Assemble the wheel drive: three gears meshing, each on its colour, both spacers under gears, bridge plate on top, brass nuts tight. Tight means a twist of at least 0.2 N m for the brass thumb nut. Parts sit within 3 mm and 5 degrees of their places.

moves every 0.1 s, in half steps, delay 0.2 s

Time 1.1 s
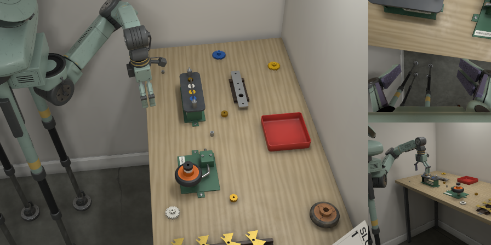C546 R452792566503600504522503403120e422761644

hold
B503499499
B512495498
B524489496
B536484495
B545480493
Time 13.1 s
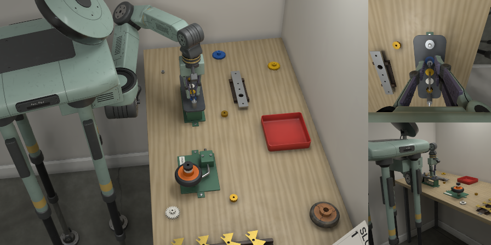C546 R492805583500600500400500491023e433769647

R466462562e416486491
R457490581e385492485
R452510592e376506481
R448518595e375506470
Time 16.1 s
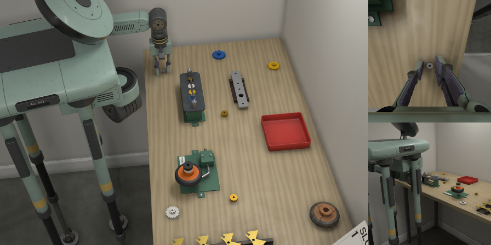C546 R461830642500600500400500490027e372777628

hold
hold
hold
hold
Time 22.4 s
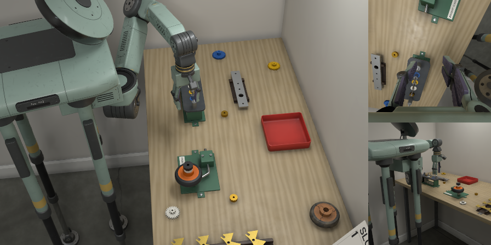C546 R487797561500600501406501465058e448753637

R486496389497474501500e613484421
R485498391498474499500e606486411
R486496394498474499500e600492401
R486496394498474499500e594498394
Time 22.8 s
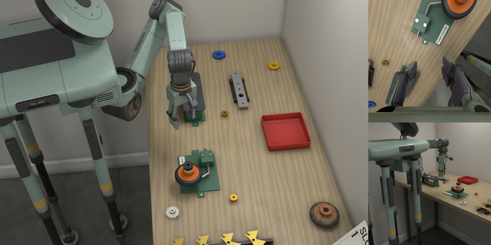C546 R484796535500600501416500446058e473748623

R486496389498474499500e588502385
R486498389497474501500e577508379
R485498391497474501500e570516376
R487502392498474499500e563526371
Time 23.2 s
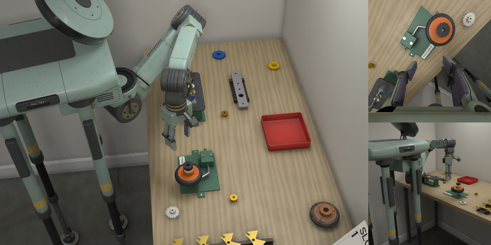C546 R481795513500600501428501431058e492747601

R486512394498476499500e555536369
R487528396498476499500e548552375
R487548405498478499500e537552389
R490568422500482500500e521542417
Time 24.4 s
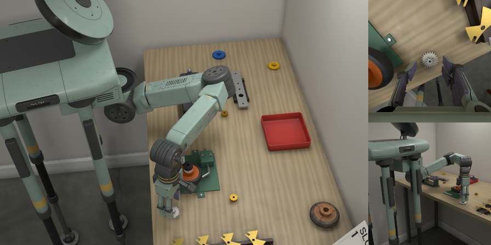C546 R475823470500600501456501410058e514770550

R500500500
hold
hold
R500508500
R500516500
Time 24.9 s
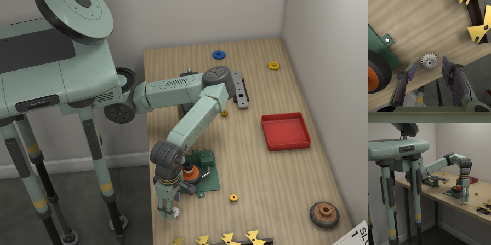C546 R475824470500600500456500410058e515770551

R500524500
R501526498
R501522498
R500514500
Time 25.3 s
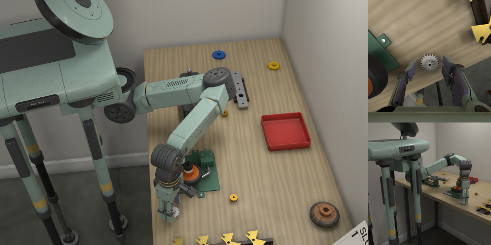C546 R475828470500600500456500410058e515771551

hold
hold
R500500500499500502477
hold
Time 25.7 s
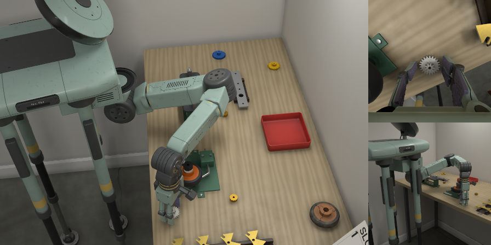C546 R475830470500600500456500410058e515773550

hold
hold
hold
hold
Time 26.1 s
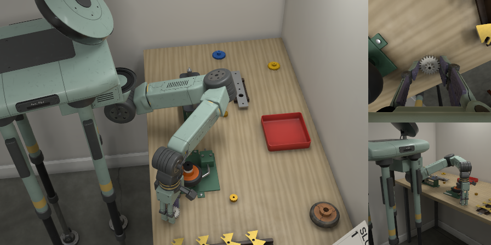C546 R475830470500600500456500410046e516773551

hold
hold
R500486500
R500468500
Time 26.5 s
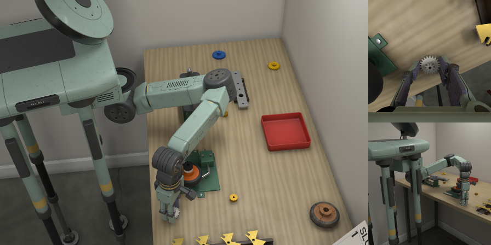C546 R475830470500600500456500410044e516773551

R500440500
R501414503501498498500
R503398512501494498500e485458508
R503394526500488500500
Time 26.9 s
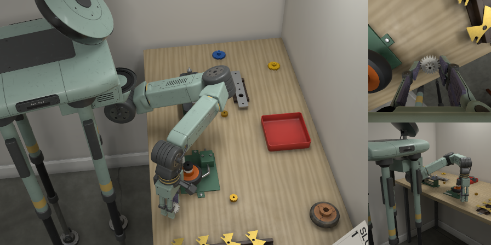C546 R475821470500600500456500410044e515770551

R506402547502480501500
R509414566502470501500
R511434585502462501500
R512454601502456501500e483480601
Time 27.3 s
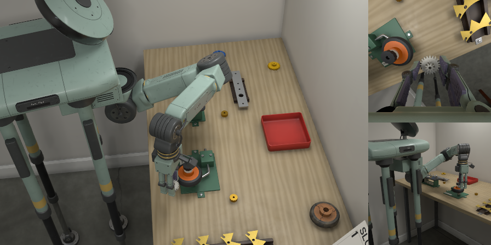C546 R476799477500600500466500406044e511760556

R514472611502452501500e482494613
R513488612502452501500e476502617
R514494615502450501500e466506623
R514496615502448501500e458512622
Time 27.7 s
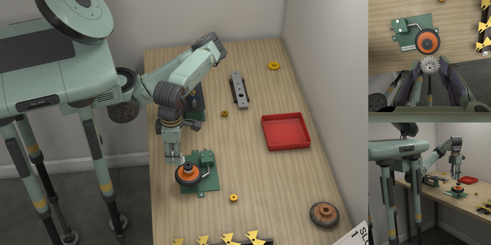C546 R478790498500600499498499400044e507755577

R516496616502448501500e449518622
R515498618502448501500e440524618
R513498617502448501500e431528613
R513496617502450501500e420528608
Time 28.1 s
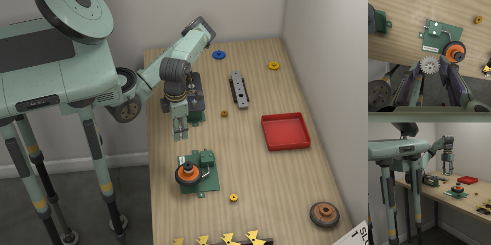C546 R481789522500600499534499406044e499758603

R514496615502450501500e390510605
R514496615504448502500e363496603
R514496615502448501500e354494584
R514496615503450499500e348496568
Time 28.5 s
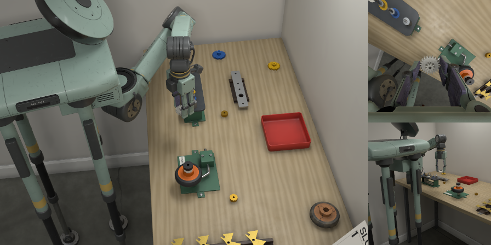C546 R484788547500600499566499425044e481763627

R514496615503450499500e347492547
R513496617502450501500e357494532
R514496615500450500500e371494516
R515496613503450499500e385492505
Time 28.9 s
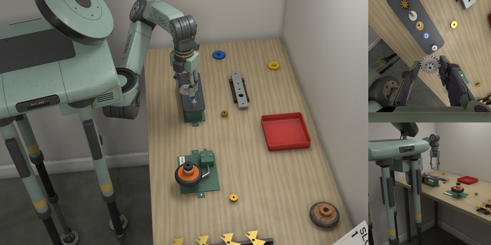C546 R487787571500600500588500453044e450762642

R513498604503454499500e416500500
R511506589503460499500e438506500
R509530564502472501500e443498495
R505552536503484499500e454498494
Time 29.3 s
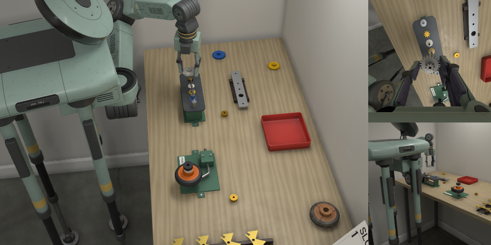C546 R490787593500600499599500486044e426762644

R502558514e474514503
R502554505e488522507
R502536501498500499500
R500518500
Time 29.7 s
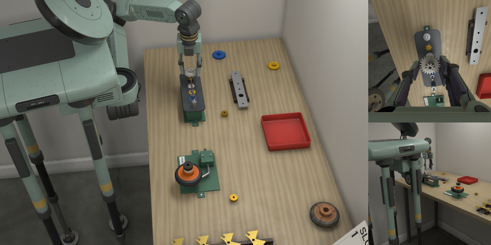C546 R491795600500600501600500496044e417763644

R498506499500500500500
hold
hold
hold
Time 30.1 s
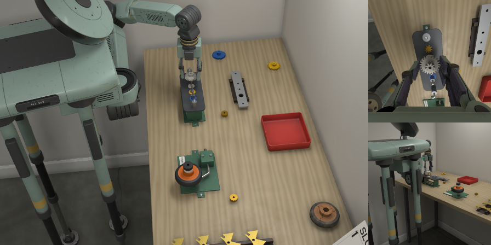C546 R490801600500600500600500496044e416766645

hold
R501506498500502500500
R501512498
R501514498500502500500
R500516500
R498524499
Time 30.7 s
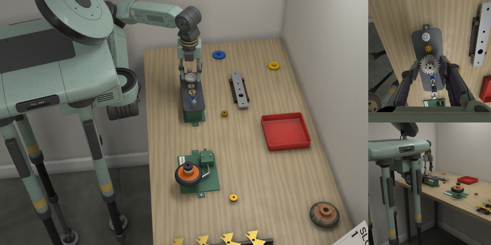C546 R491802600500600500600500495044e417766645

R500534500
R500532500
R501526498
R501520498
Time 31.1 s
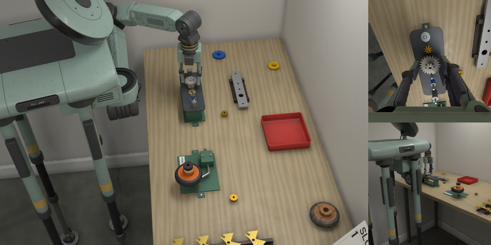C546 R490806600500600500600500495044e416768646

R500516500
hold
hold
R501502498500500500514
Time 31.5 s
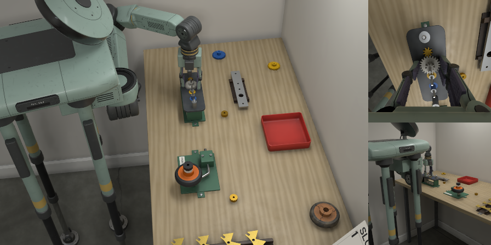C546 R491811600500600500600500495044e416770646

hold
hold
hold
hold
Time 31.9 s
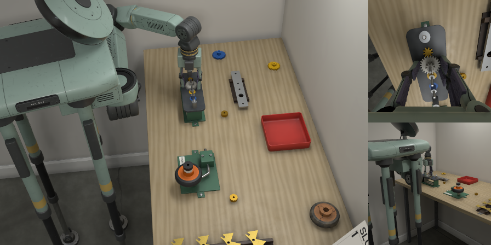C546 R490812600500600500600500495048e415770646

hold
R500498500500500500504
R500488500
R502472501
R508452506
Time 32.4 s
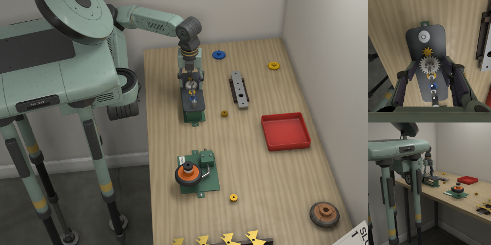C546 R491812600500600500600500495059e416770646

R521438512e522476495
R543446522
R563466534
R579492544
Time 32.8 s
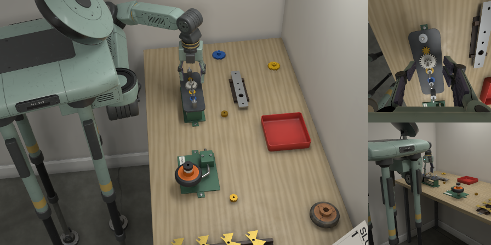C546 R493802601500600500600500495062e418766645

R587508550500498500500
R594518553
R594522553e570512502
R592522553e571516500
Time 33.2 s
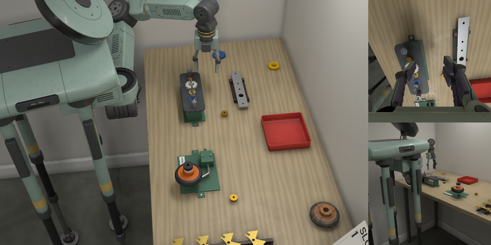C546 R508799609500600499600500495062e429764645

R592520553
R593520551
R595522552501498498500
R592522553
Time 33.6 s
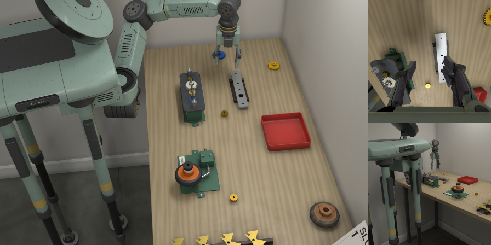C546 R528803621499600499600501496062e445766645

R594522553
R593520551
R595522552
R592524553504498497500
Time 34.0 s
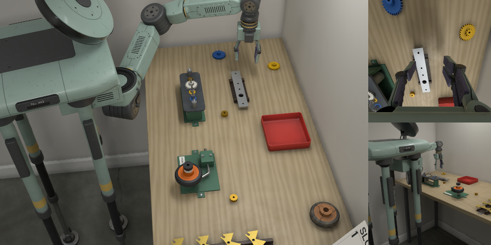C546 R548807632499600499600501496062e461769641

R589526551
R577538543
R558550532
R537554520
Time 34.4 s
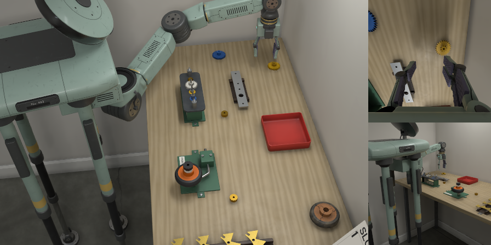C546 R567812642499600499600501497062e481772632

R519548511
R506532505
R501518503
hold
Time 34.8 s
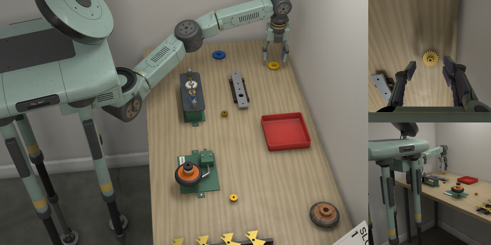C546 R576822647500600500600500497062e490778626

hold
hold
R501508498
R501516498
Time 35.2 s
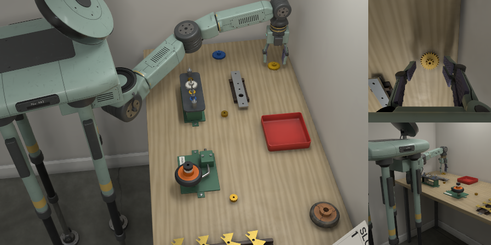C546 R576824647500600500600500497062e489779627

R500526500
R500528500
R500522500
R500514500
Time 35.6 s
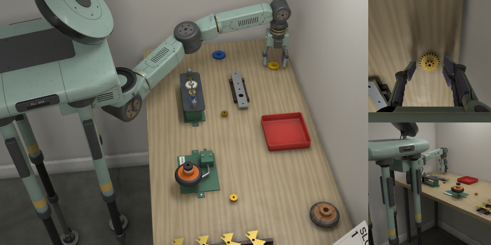C546 R576828647500600500600500497062e489780628

R500506500
hold
R500500500500500500477
hold
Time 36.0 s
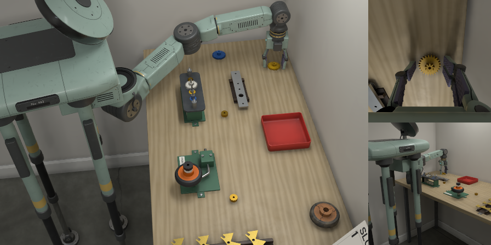C546 R576830647500600500600500497062e488782629

hold
hold
hold
hold
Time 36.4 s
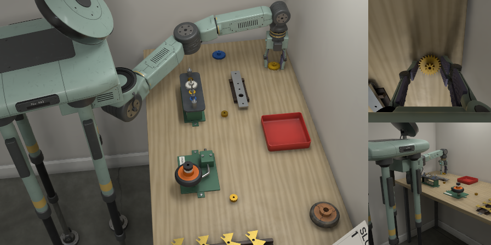C546 R576830647500600500600500497050e488782629

hold
hold
R500488500
R496472498
R486450491
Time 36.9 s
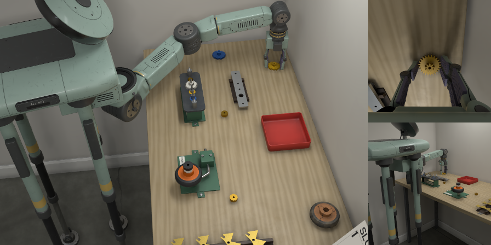C546 R576830647500600500600500497050e488782629

R474438481500498500500
R449444467499496502500
R429456453499496502500
R415468446497496501500e415484548
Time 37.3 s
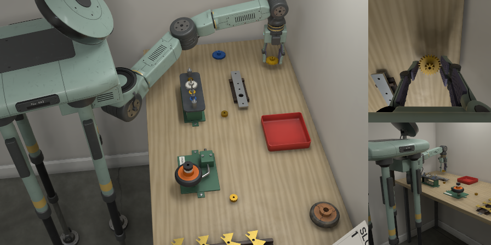C546 R572820644500600501600500498050e485777630

R410470442497496501500
R412474443497494501500
R412474443
R410474442498494504500
